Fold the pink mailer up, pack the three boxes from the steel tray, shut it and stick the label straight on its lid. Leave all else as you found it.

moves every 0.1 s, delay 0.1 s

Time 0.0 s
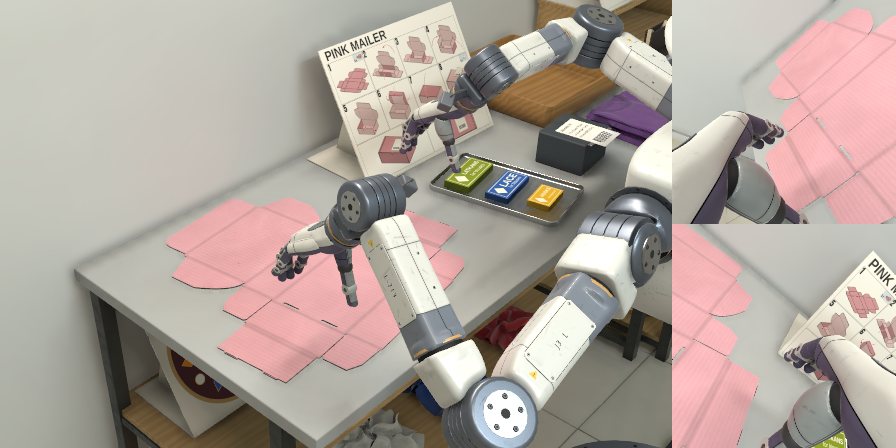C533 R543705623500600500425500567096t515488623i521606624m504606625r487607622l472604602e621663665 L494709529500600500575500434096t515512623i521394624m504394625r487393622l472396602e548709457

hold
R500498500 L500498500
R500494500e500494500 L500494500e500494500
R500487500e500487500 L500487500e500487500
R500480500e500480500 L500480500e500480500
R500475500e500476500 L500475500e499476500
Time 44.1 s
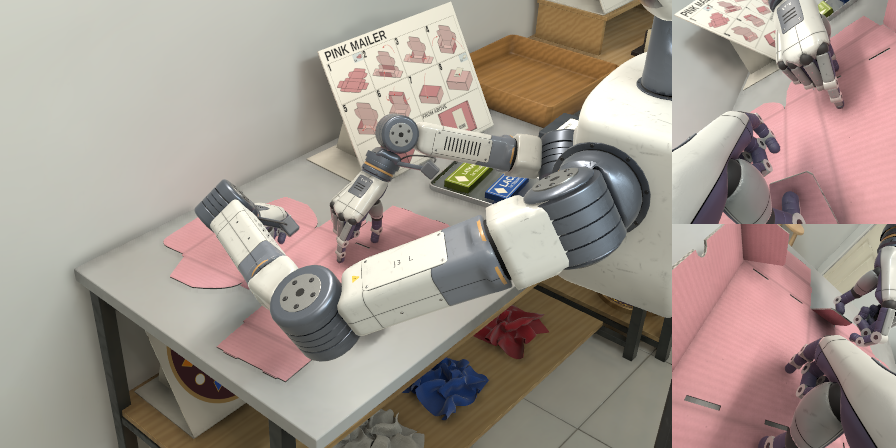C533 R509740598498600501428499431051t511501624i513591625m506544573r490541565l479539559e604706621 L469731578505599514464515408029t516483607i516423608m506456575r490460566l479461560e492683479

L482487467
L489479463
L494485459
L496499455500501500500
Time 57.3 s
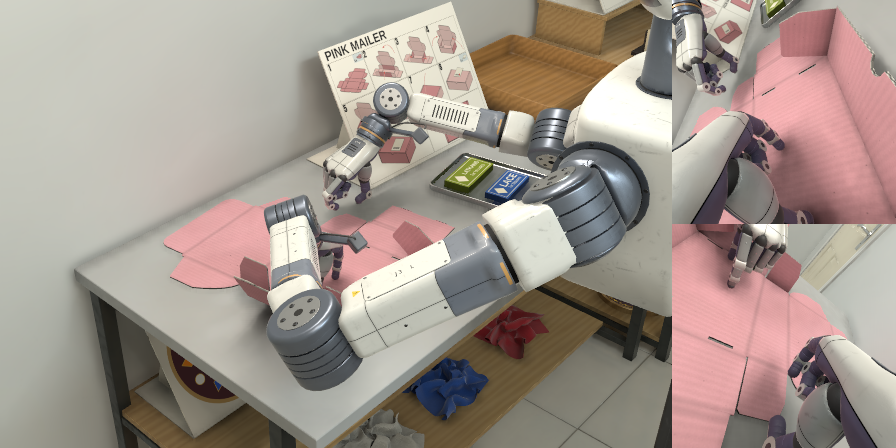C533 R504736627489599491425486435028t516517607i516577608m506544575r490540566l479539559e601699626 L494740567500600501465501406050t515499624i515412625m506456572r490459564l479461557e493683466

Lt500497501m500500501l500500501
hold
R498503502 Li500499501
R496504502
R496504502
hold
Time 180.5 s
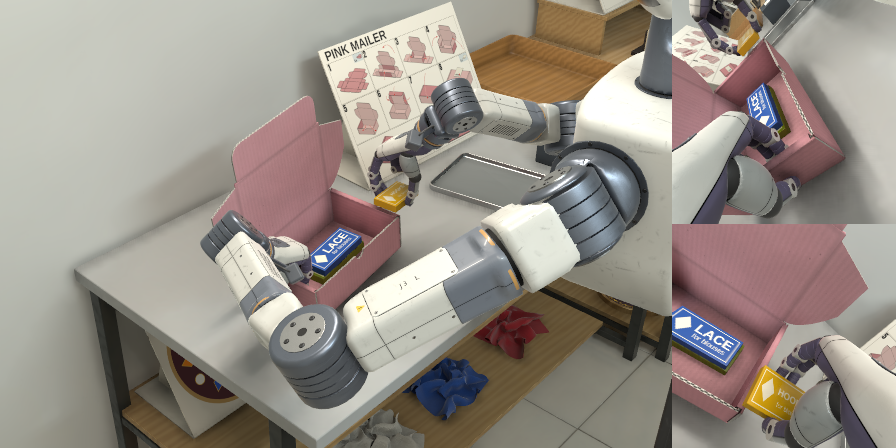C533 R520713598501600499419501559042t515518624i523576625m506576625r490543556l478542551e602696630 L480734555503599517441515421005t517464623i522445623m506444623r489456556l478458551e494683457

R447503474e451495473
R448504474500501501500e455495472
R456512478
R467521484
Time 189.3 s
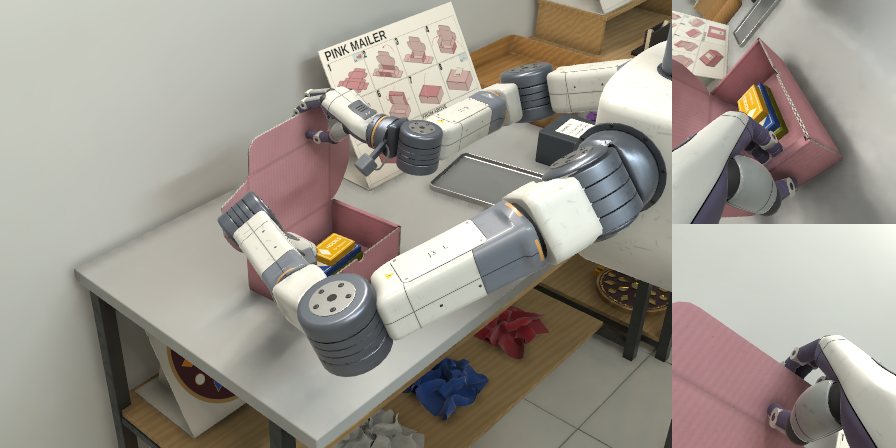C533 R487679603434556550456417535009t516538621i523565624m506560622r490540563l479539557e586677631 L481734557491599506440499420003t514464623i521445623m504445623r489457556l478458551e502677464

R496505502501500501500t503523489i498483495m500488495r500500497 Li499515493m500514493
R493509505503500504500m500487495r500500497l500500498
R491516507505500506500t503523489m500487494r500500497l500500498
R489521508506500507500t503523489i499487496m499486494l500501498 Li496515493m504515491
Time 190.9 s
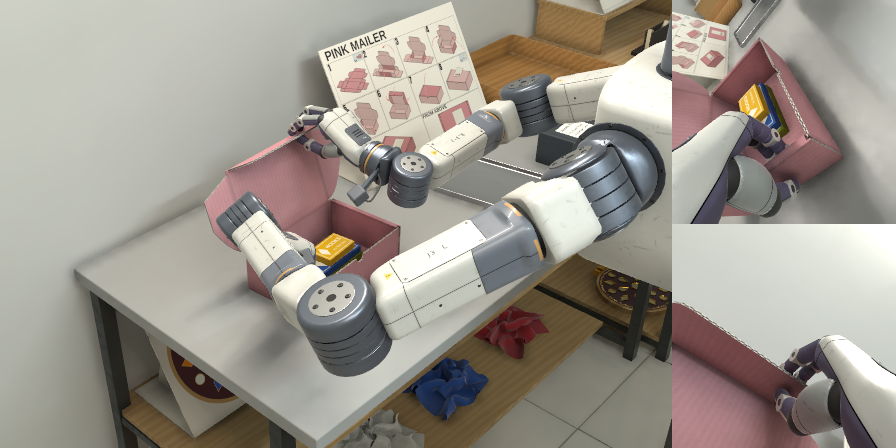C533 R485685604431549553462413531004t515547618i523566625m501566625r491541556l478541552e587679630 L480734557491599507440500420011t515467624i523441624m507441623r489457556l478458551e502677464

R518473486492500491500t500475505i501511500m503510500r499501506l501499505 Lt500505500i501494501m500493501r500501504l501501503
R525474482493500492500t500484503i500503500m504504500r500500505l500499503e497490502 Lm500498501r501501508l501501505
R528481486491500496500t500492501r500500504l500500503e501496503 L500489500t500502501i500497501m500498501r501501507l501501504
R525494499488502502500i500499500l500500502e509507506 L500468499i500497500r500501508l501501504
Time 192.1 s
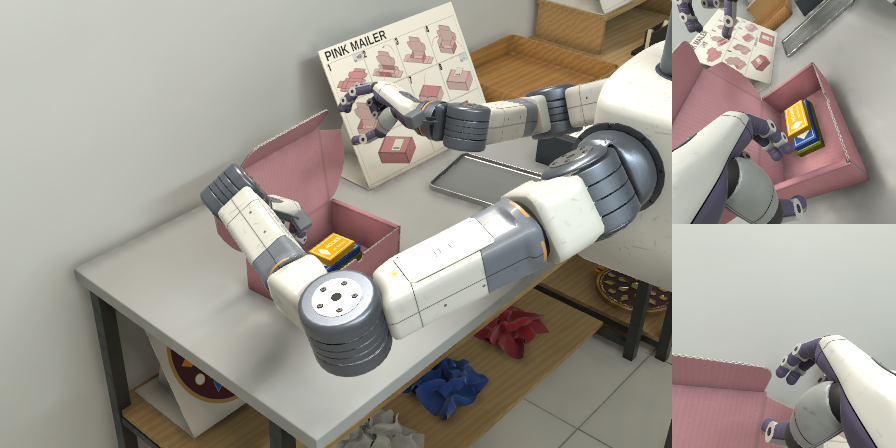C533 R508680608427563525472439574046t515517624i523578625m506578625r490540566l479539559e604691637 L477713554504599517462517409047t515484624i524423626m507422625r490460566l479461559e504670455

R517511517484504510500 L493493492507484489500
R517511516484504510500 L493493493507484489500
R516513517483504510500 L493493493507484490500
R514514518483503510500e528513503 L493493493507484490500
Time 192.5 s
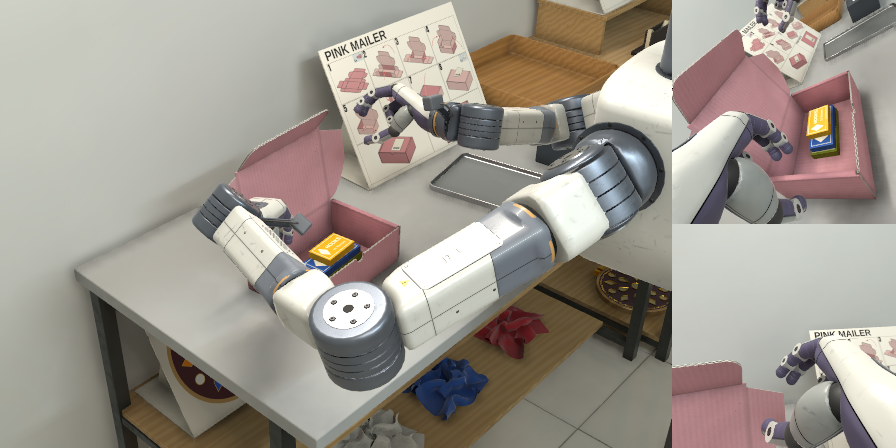C533 R514685614419557515484454587046t515516624i523578625m506578625r490540566l479539560e615698638 L475710552513595528486530406047t515484624i524423626m507422625r490460566l479461559e507669448

R509516519483503509500e526511502 L493492492507484490500
R501518520484503509500e522510500 L493493492507484489500
R494522522483504509500e518511496 L493493492508484489500
R491524522483503509500e515511495 L493494492508484489500
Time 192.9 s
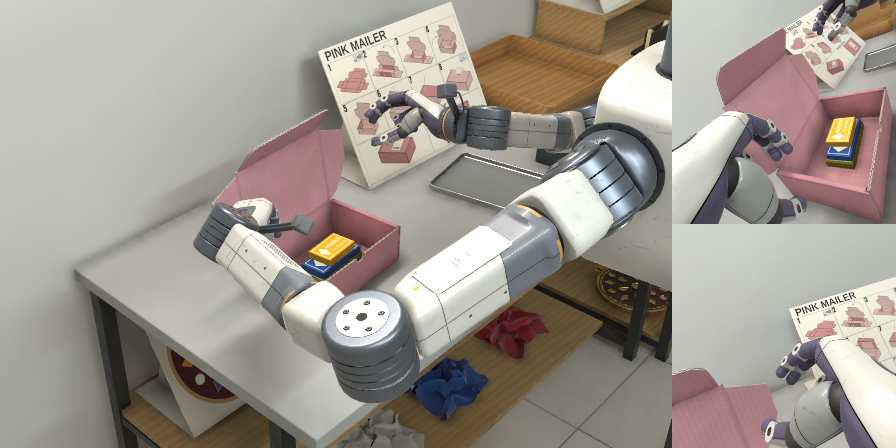C533 R516691621413549507492474596046t515516624i523578625m506578625r490540566l479539560e624702639 L472706549519590540511539409047t515484624i524423626m507422625r490460566l479461559e511666441

R490525522483503509500e513510495 L493494493507484489500
R490525522483503509500 L494494494507484489500
R492519518486503507500 L493495496507484490500
L492498498507483490500
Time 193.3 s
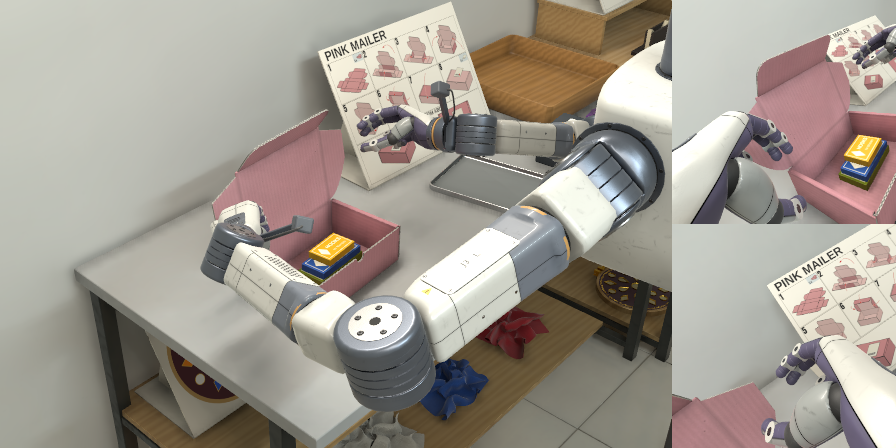C533 R512700630408539500498496600046t515516624i523578625m506578625r490540566l479539560e629706637 L470703547521582554537544418047t515484624i524423626m507422625r490460566l479461559e514663436

R499503502 L491499500507483489500
R500500500500500500500 L491500501507484489500
R500500500 L491500501507484489500
L492500501507484489500e505507497
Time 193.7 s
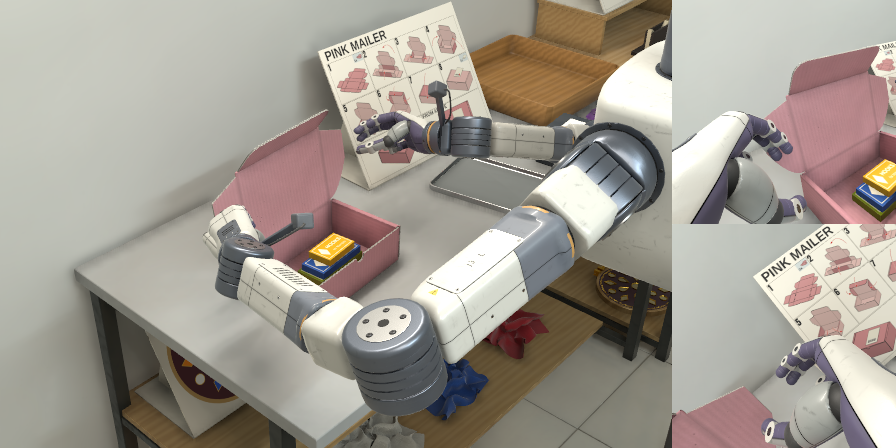C533 R511701631407538499499501600046t515516624i523578625m506578625r490540566l479539560e629707636 L466703547519573566560544433047t515484624i524423626m507422625r490460566l479461559e516663434

L492500501507484490500e505508497
L492501502507484490500e504507498
L491500502507484490500e501501499
L492500503507484489500
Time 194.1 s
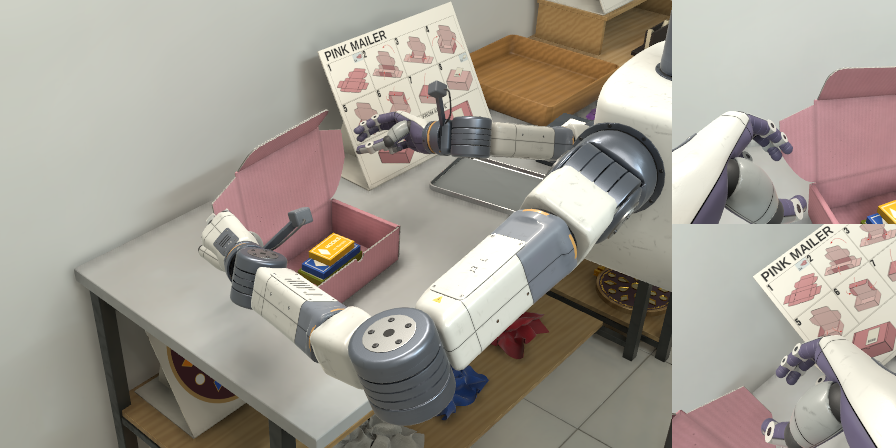C533 R511701631407538499499501600046t515516624i523578625m506578625r490540566l479539560e629707636 L463702548513564576578540453047t515484624i524423626m507422625r490460566l479461559e517665433

L492500502507484489500
L492499502507484489500
L492500502507483490500
L492500502507483490500
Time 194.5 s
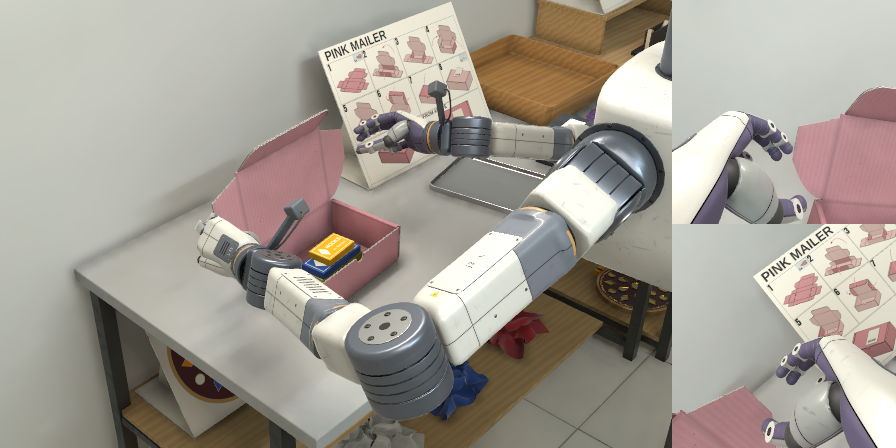C533 R511701631407538499499501600046t515516624i523578625m506578625r490540566l479539560e629707636 L459701549504554584592531475047t515484624i524423626m507422625r490460566l479461559e516662433

L492501502506484489500
L492500502506484489500
L493500502506485490500e495502507
L495500503506487492500e493496507
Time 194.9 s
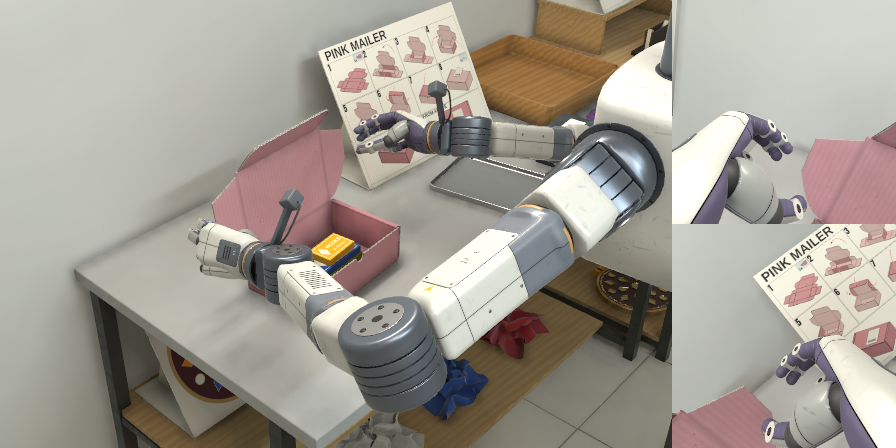C533 R511701631407538499499500600046t515516624i523578625m506578625r490540566l479539560e629707636 L455701550492547588598518499047t515484624i524423626m507422625r490460566l479461559e514663436

L495500503505490493500e490488509
L495500503504491494500e487482512
L496500502503492495500e488481511
L497500502503493495500e489480510
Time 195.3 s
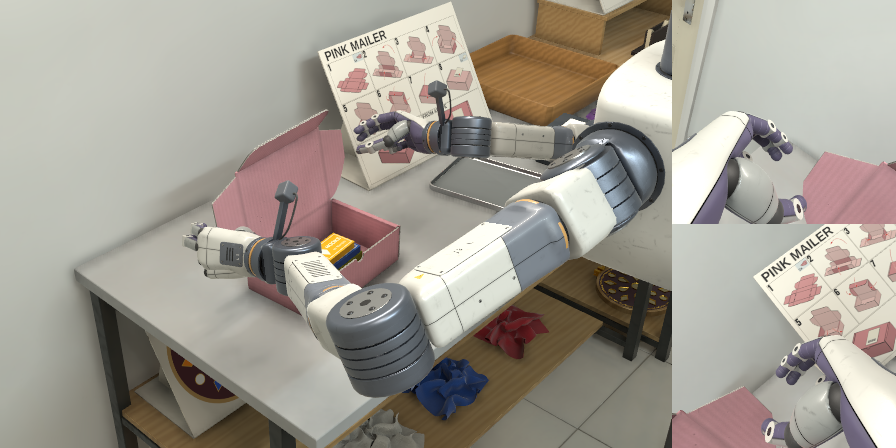C533 R511701631407538499499500600046t515516624i523578625m506578625r490540566l479539560e629706636 L453701551484542589599509514047t515484624i524423626m507422625r490460566l479461559e510657440

L497500501503493495500e488476512
Re500500500 L497500501502493495500e487472516
Re500500500 L497500500501494497500e489474515
L498500499
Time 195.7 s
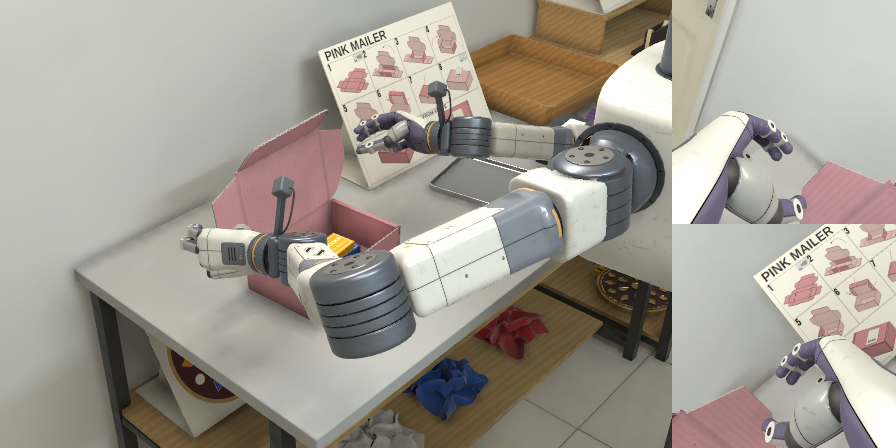C533 R511701631407538499499500600046t515516624i523578625m506578625r490540566l479539560e629707636 L452701552478539589597502523047t515484624i524423626m507422625r490460566l479461559e505648445

hold
hold
hold
hold
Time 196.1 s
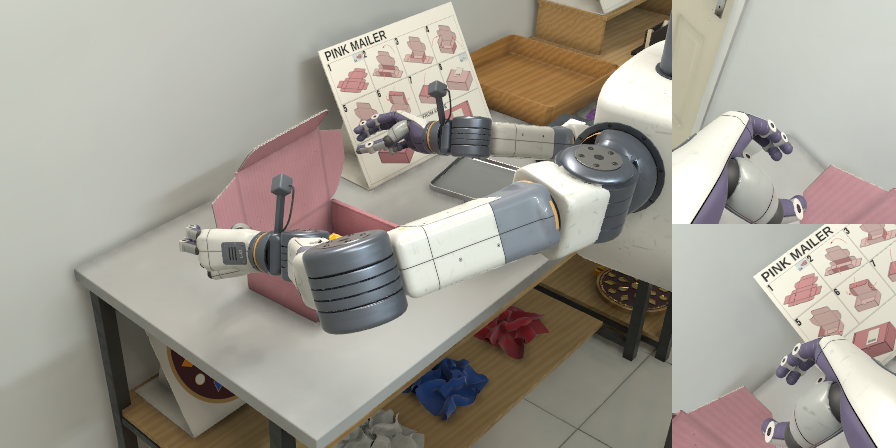C533 R511701631407538499499501600046t515516624i523578625m506578625r490540566l479539560e629706636 L451701551476539589597501525047t515484624i524423626m507422625r490460566l479461559e505646446

hold
L500499500
R501499499e500500500 L502498499e500495501
Re501499501 Le499494501
hold
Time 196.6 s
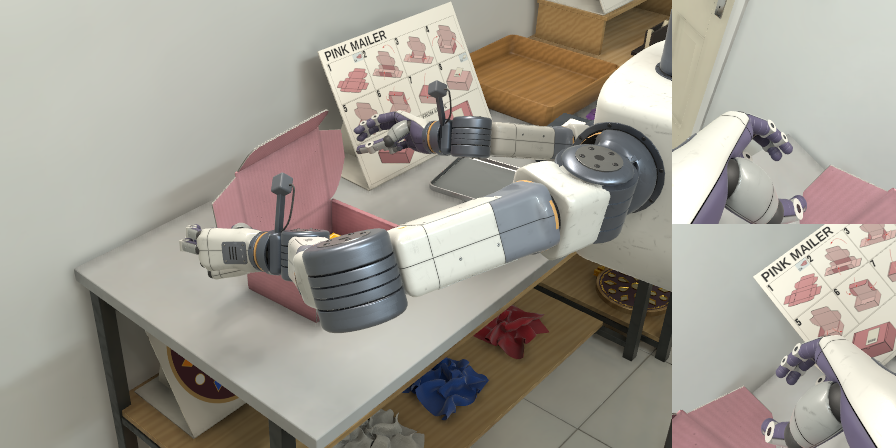C533 R512701631407538499499500600046t515516624i523578625m506578625r490540566l479539560e629706636 L452700551476539589597501525047t515484624i524423626m507422625r490460566l479461559e505645446

hold
R500500500
hold
R497499501t500501500m500499500 L498500505502500500500t501498500i500501500
R485499506t501509499i500496500m500496499r500500499l500500499 L492500517506501501500t501490499i500505499m500504499r500500499l500500499
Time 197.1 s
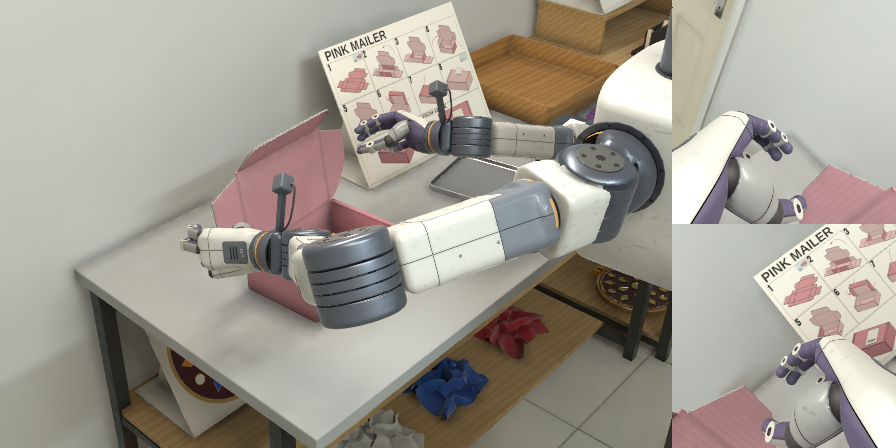C533 R512701631407538499499500600046t515517624i523578625m506578625r490540566l479539560e629706636 L452700552476539589597501525046t515484624i524423626m507422625r490460566l479461559e504645446

R474499506t500505500i500495500m500495500r499500500l501500500 L490502529510501502500t500495501i500505500m500504501r499500500l500500501
R470501497m500496500r500500501 L499503533511501502500t500497501m500504501r500500501
R476501484t500502500i500499500m500499500r500501500e474501488 L511503529509500502500t500498500i500504500m500504500r500500501
R485499478500501500500t500499500m500499500r501500500e479502489 L518500519t500499500i500501500m500501500l501500500
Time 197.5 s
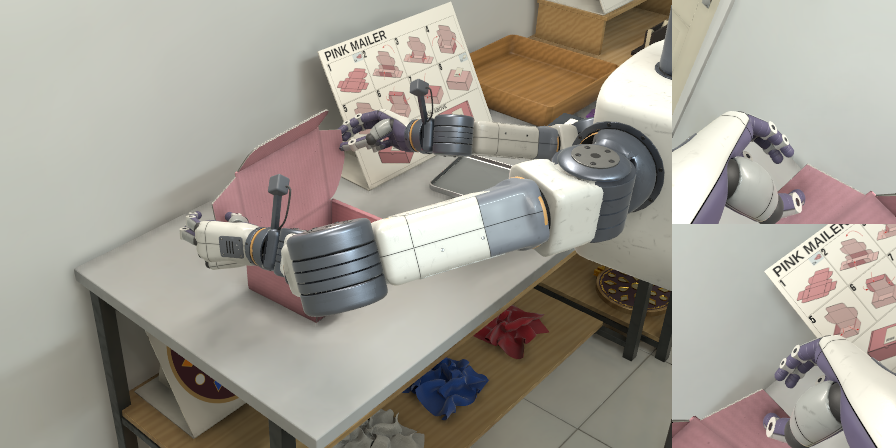C533 R501701630407538499499501600036t515522624i523573625m506573625r490540566l479539560e620706633 L451701563477526594597500524035t515478625i524428625m507427625r490460567l478461560e499649456

R493498480t500503500i500496500m500496500r500500499 L517498512502500501500t500491498i499505499m500505499r500500498l501500498
R497499488r500499500 L510499506t500499500i500501500m500501500r500500499l501500500
Rt500500501i500499500m500499500 Lt501490498i500506499m499506498r500500498l500500499
Rt501511498i500496499m500495499r500500499l500500499 Lt502483495i499510498m499509497r500500497l500500497
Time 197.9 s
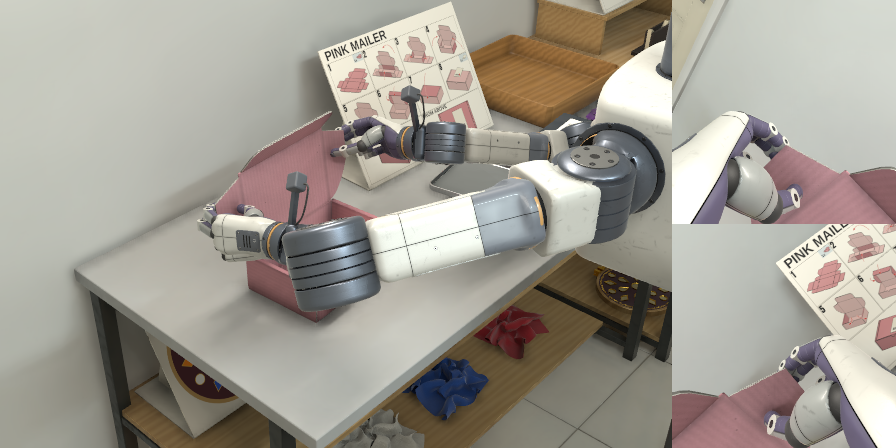C533 R499701625407538500500501600031t515524624i523570625m506570625r490540566l479539560e616707630 L455700567476524594597501524026t515472624i524431625m506431625r490460565l479461559e498650459

Rt500504500i500496500m500496500r500501500l499500500 Li499509498
Rt500504500m500496500 Lt501486495i499508498m500506498r500500497
Rt499501501i500498501m500497501l500500501 Lt501490496i499507498m500504499r500500497l501499498
Rt500503500i500501500m500496500 L500500500t501487495i499511497m500508498l501499498
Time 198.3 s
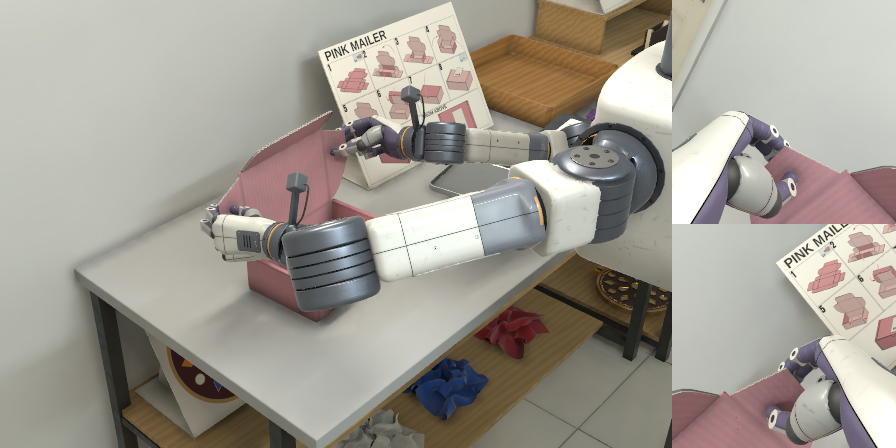C533 R500701625407538500500501600021t515530624i523567625m506565625r490541566l478539560e616707630 L455700566477524594597501524005t517459620i523439623m506439622r490460561l479460555e498650459

Rt500504500m500496500 Lt501487496m500508498r500500497l500499498
Rt500504500m500495500 Lt501487496i499510498m500508498l500500498
Rt500504500m500496500 Lt501485494i499509498m500508497r500499497l500500498
Rt500504500i500501500m500495500 L500501501500499500500t501484494i499510498m499509497l500499498
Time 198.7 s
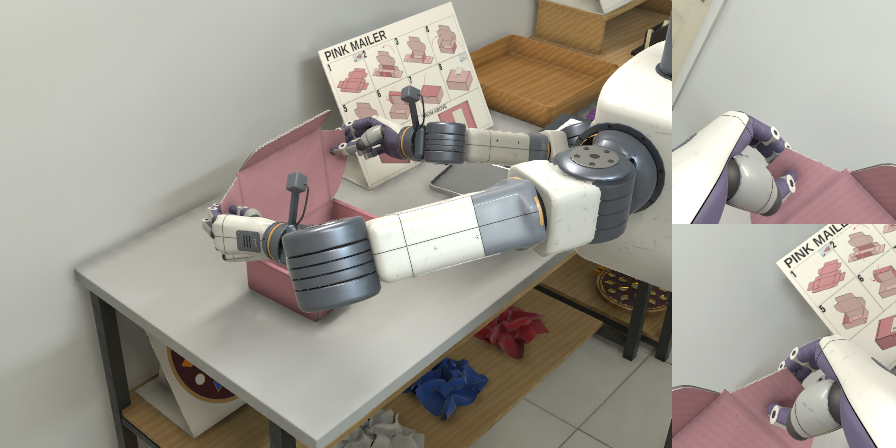C533 R500701625407538500500501600015t515534625i523568625m506560626r490541566l479539560e616707630 L455700566477524594597501524001t517458621i523442624m506442623r490460558l479460553e498650458

Rt500506498i500497499m500497498l500500499 Lt501483493i499511497
Rt501516494i499492498m500493496r500500497l501500498 L500501501t501482493r500499499l500499499
Rt503524489i499487497m499488493l501500497 Lt501481492i498511496m500509496
Rt503522490m499487493r500500497
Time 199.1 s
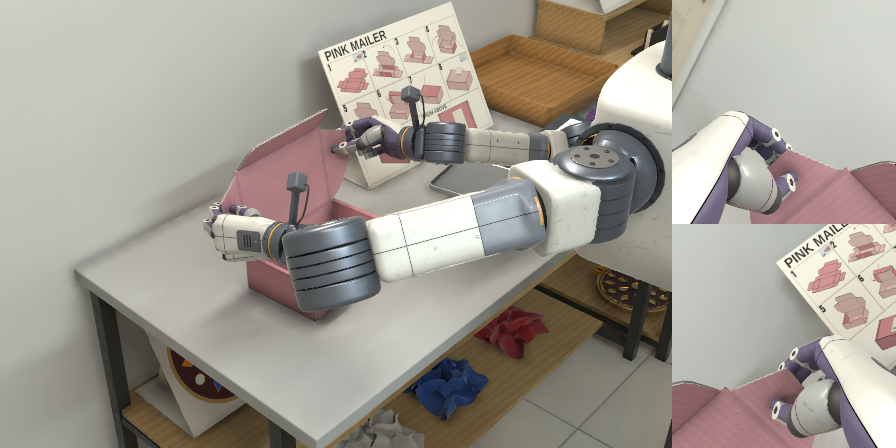C533 R500701624407538500500501600004t515541622i523563624m506558624r490541564l479539558e616707630 L455700566476524594597501524000t517458622i524443624m505444623r490459556l478458551e498650458

R501500498m499487494r500500497l501500497 L503501500500499500500t501481491i498511496m500510496r499498499
R506499489500504500500t503518492m499487493 L513499497500496500500e499497502
R509498479500507500500m499486493r500500497l500500498 L523498496500493500500e499500502
R507498474500511500500t503518492r499500497l500500498 L527497500500489500500e496506511
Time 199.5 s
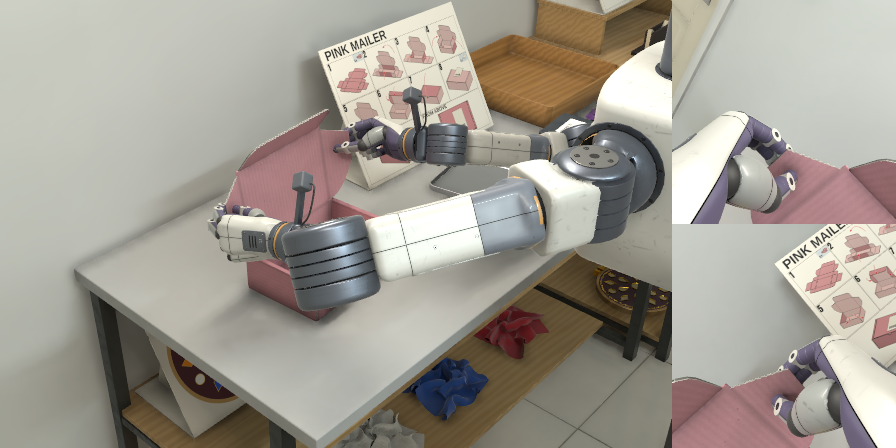C533 R502700621407538504504501600000t515544621i523559623m505558624r491540561l479539555e615708628 L459700565472524593596500529000t517457621i524444624m506444624r490457556l478458551e498649459

R501498473500513500500t503516493i499496499m500484492l500500498 L527498507500487500500t501482492i497511496m500511494e495519518
R495499476500513499500t503514494i499495498m500483491r500501497l500501498 L523499512500487500500e499538514
R492499480499512499500 L519499513499489500500e506554509
R492501482499511498500 L514501510499489499500e509555508
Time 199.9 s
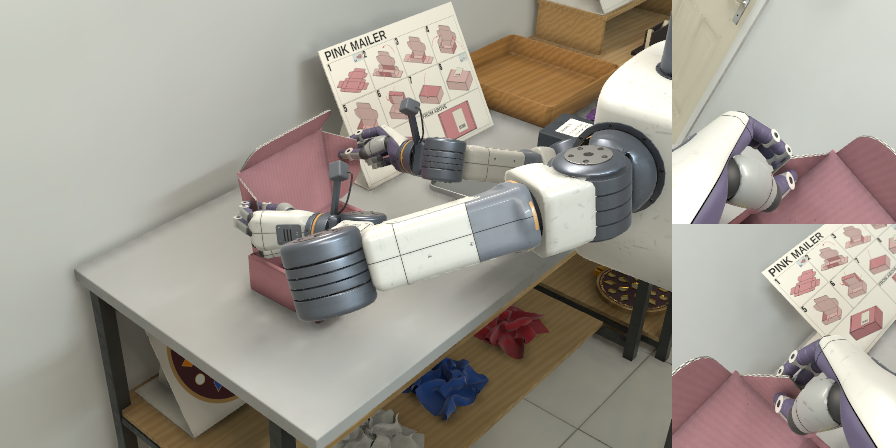C533 R502699614410538520521500598000t514544621i522559623m501556623r490541557l479540552e606710618 L467699567456525586589501545000t517457622i523443624m507444623r490457556l478458551e498662463

R493502482499511498500m504486494r499501499l500501499 L514502509499489499500e506542517
R497504482499510498500 L515504506500490499500e503528520
R505508482499506499500 L518508500
R511511481t500517492m502484492r500501499l500501499 L520512493
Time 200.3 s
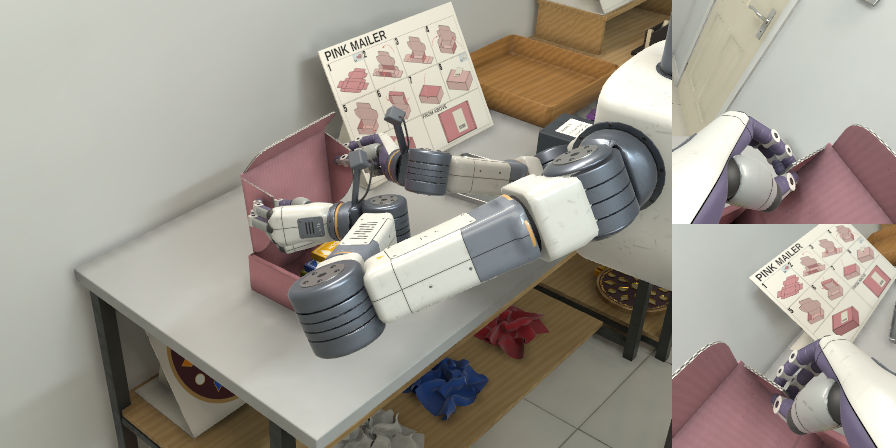C533 R502700609414540532535500594000t516544622i523559623m504557625r490542557l478541551e600710609 L472699568445526579582501557000t516458622i522444624m508443623r490457556l478458551e500674468

R514516481 L521516489499501499500
R514520482 L519520490498501498500
R513523484e513511495 L518523492497501497500
R511525486t499515493i499493498m503483490e513511494 L515524493496502496500
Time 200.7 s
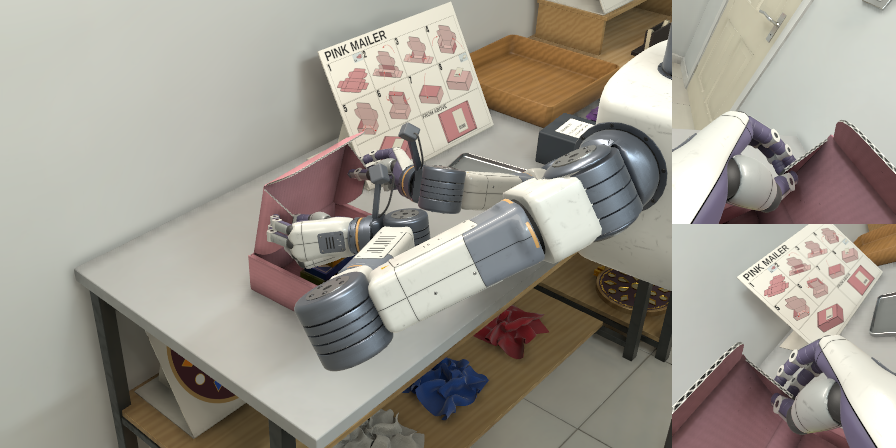C533 R509706603414540532535500594000t517544622i523560623m502557625r490543556l478542551e604714607 L479705562444527578582501558000t517458622i523443625m508443624r490457556l478458551e502677465

R509526488e516514488 L513524494495502496500
R508528491e518515485 L510525495495502496500
R508526495t497515493i499492498 L506523495496502497500
R508522499 L503519494497502498500
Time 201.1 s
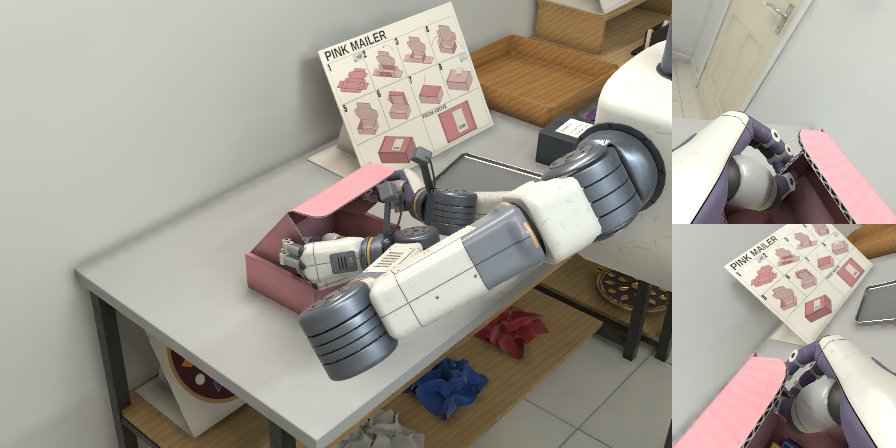C533 R513714600414540532535500594000t517544622i523560623m501555623r490543556l478542551e611719603 L483714559446534577582501557000t516458622i522443625m507445623r490457556l478458551e503679464

R506516501 L501513495
R503510502t496517492i499494498 L500507498t502480490i499511496
hold
L500502501500500499500
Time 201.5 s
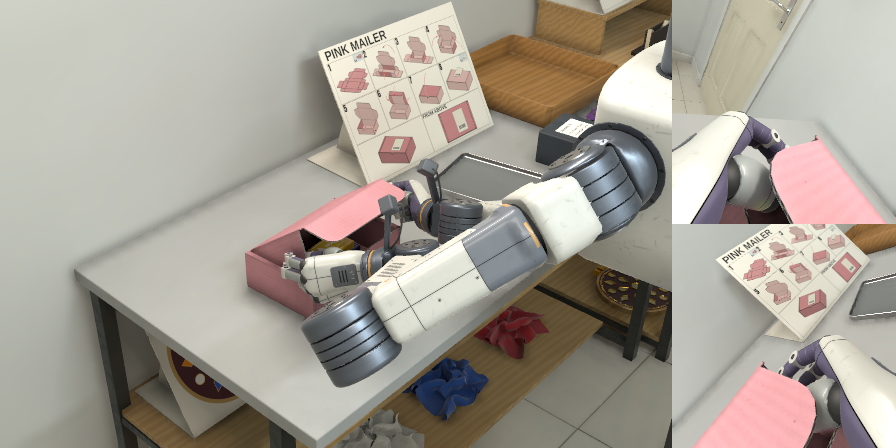C533 R515718600414540531534500594000t516543622i522558623m501554623r490543556l478542551e614721604 L483718557447535577583501556000t516458622i523444624m507445623r490457556l478458551e504680462

R500503501499500499500 L500501501
hold
Lt504480490m498511494
R500500501500500500500t496517492i500496499m504485491
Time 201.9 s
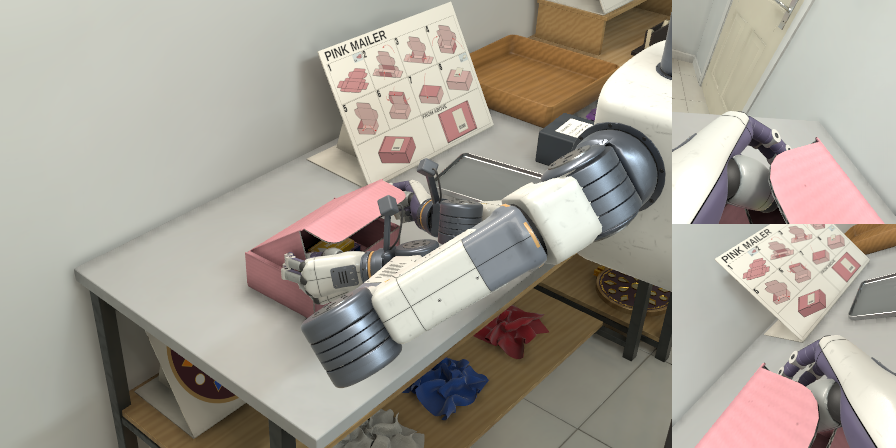C533 R515718600414540531534500594000t515543622i522558623m501554623r490543556l478542551e614721604 L483718557447535577582501557000t516458622i523444624m507445623r490457556l478458551e504680463

hold
hold
R499501500t495518491m500488493
hold
R500500500500500500500 Li499509497
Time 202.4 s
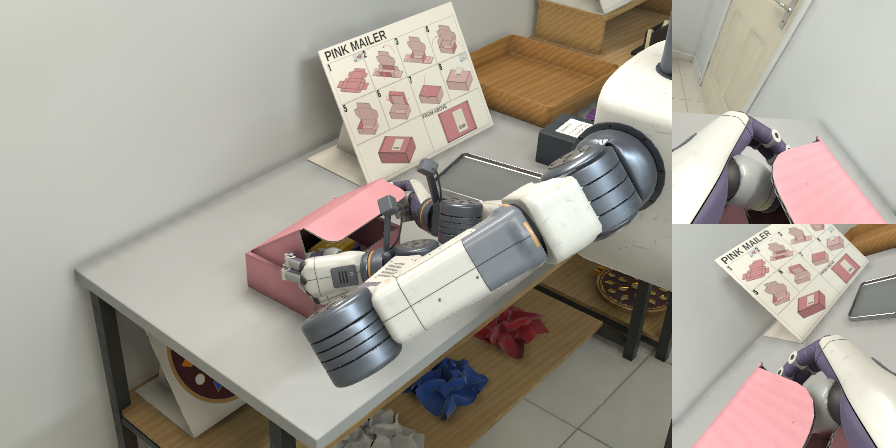C533 R515718600414540532535500594000t515542623i523558623m505555623r490543556l478542551e614720604 L483718557447535577582501557000t516458622i523444624m507445623r490457556l478458551e504680463

hold
R500501500
hold
Rt497511495i500497499m501490496
Rt499503499i500499500m500498499
Rt500499500i500502500m500502500
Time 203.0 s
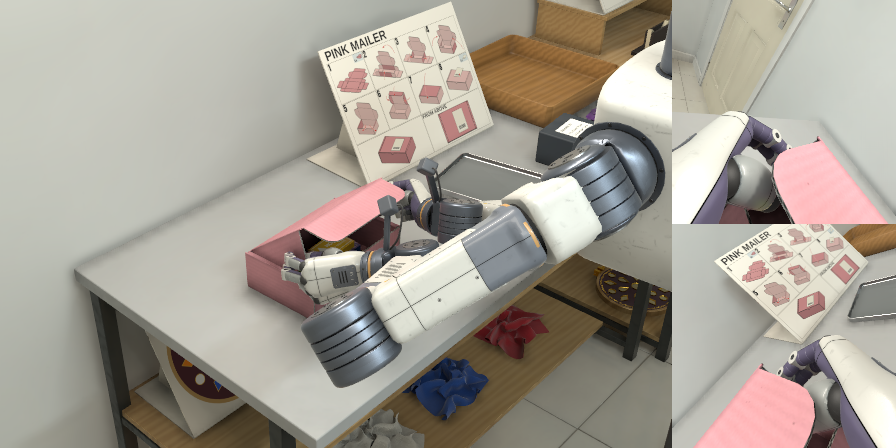C533 R515717600414540532535499594000t515542623i523558623m505556624r490543556l478542551e614721604 L483718557447535577582501557000t517458622i524444625m507445623r490457556l478458551e504680463

Rt500497500i500504500m499504500
Rt499490500i500507500m499507500r500500501l500500501
Rt500488501i500510501m501509501r500500503l500499504
Rt500490502i501508502r500499504l501497504
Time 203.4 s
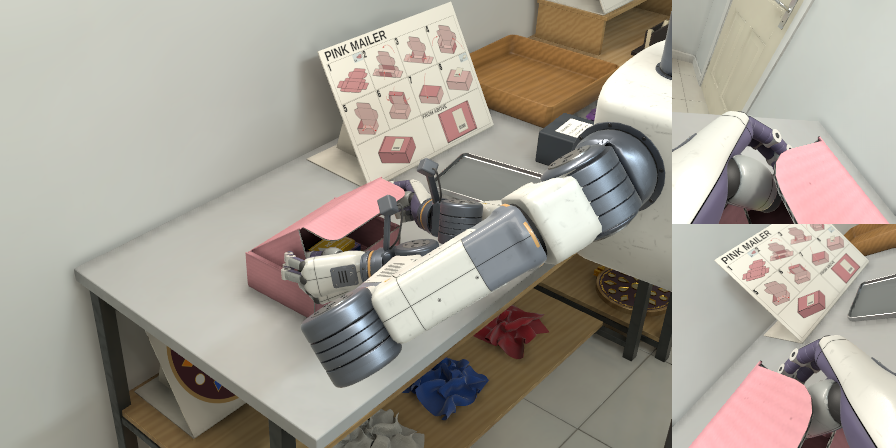C533 R515718600414540532535500594016t514533623i523566624m504563624r490542557l478541552e614721604 L483718557447535577582501557000t517458622i524444624m507445623r490457556l478458551e504680463

Ri501501501m502503501r500498506l501499504
R503500498t500497501i501497501m501501501r500499504l500500502
R511501492499499500500r500500503l500500502
R520502485i500499500r500500502l500500502e516510489
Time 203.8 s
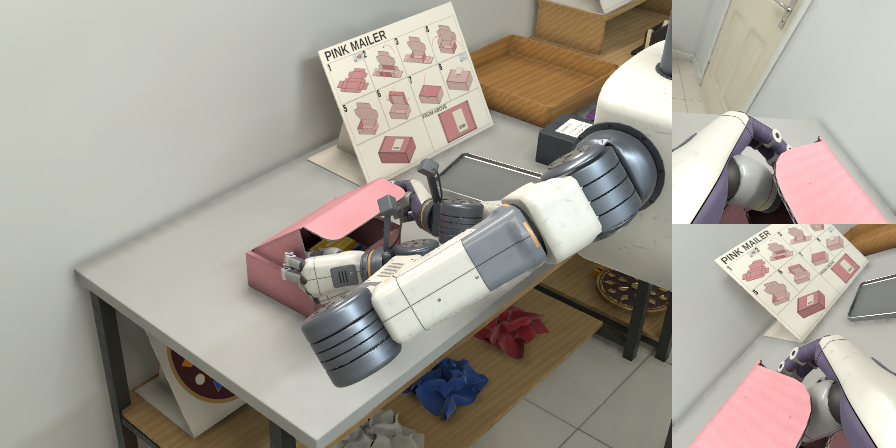C533 R517718599414540531534500594024t514527625i524567625m506567625r490541563l478540556e615721603 L483718557447535577582501557000t517458622i524444624m507445623r490457556l478458551e504680463

R525501482r500500502e521514481 Lt504479490
R525499485r500500502l501500502e524514477
R526497498e527511487
R527495512r500499501e528506502
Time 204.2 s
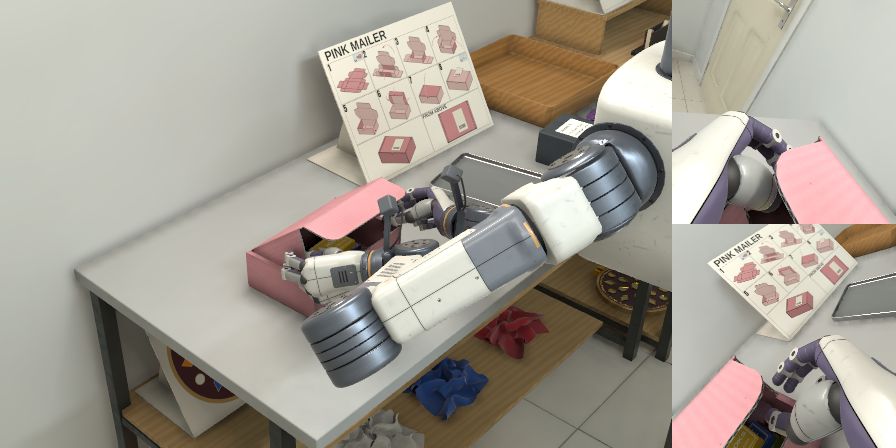C533 R527718594414541531534501594024t514527625i524566625m506567625r490541565l479540559e624726597 L483718557447535577583501556000t517458622i524444624m507445623r490457556l478458551e504680463

R528494523r500499501e528502517
R524494525e523499522
R515497517l500499501e510496523
Re497493521
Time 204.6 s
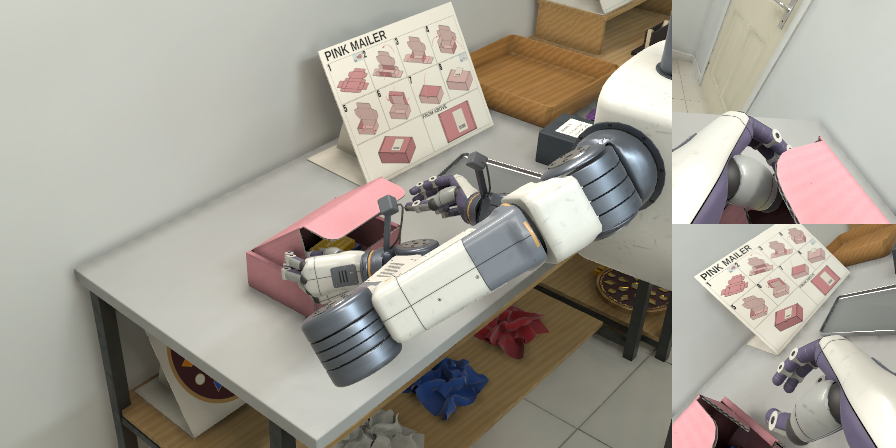C533 R536715602414541531534501594024t514527625i524567625m506567625r490540566l479539559e633726604 L483718558447535577582501557000t517458622i524444625m507445623r490457556l478458551e504680463

R500499501500500499500t501494500i500506500m500506500e490490521
R498492502501496494500t501486500i500514500m500513500e489489521
R497483505503490489500m500512500
R496477506504487486500
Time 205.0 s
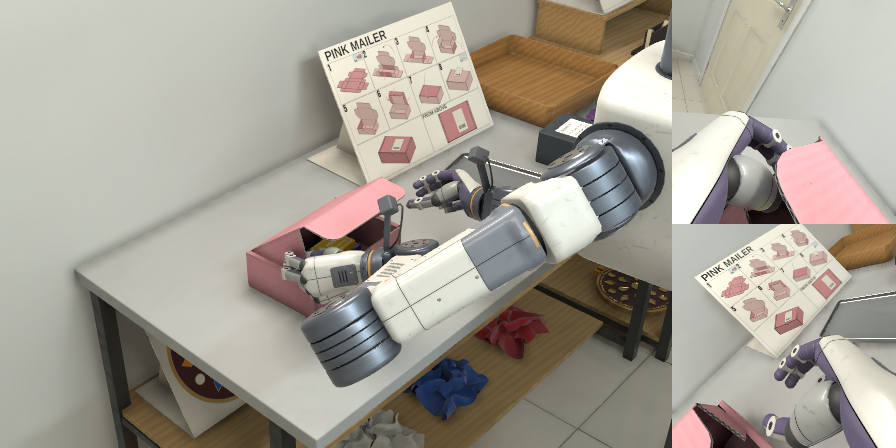C533 R536713603415546526528497596047t515516625i524578625m506578625r490540566l479539560e629722612 L483718558447535577583501557000t517458622i524444624m507445623r490457556l478458551e504680463

R496477506504487485500
R496477505503487485500
R496477505504486485500e486485521
R496476506504486485500e484483522
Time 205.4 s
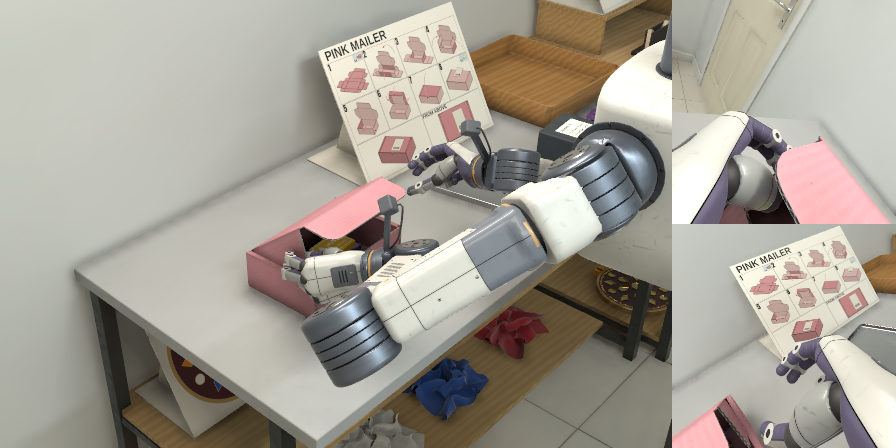C533 R534704605422561514509488599052t515513625i524580625m506580625r490540566l479539560e625717620 L483718558447535577583501557000t517458622i524444624m507445623r490457556l478458551e504680463

R495477506504486485500e483481520
R495477505503486485500
R494478503504487485500
R492482498504487485500
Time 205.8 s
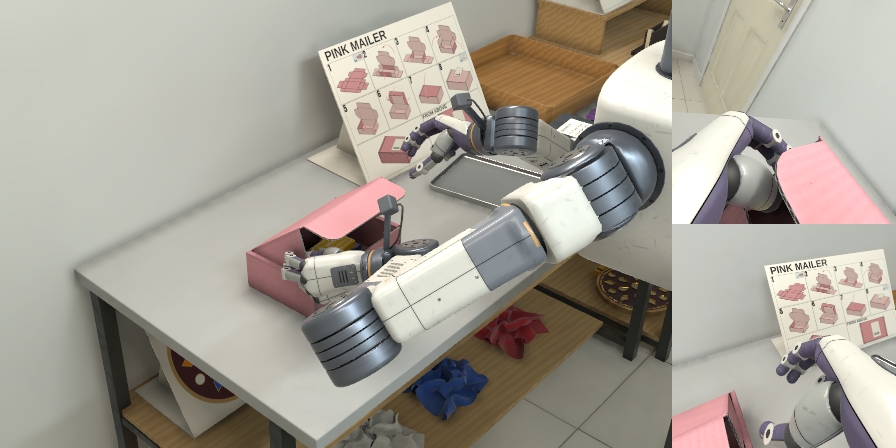C533 R533696606435576505487483598052t515513625i524580625m506580625r490540566l479539560e618710627 L483718558447535577582501557000t517458622i524444624m507445623r490457556l478458551e504680463

R488487493504486485500
R485492488504486485500
R483494486504486485500e472481502
R482495484504487486500e471472508
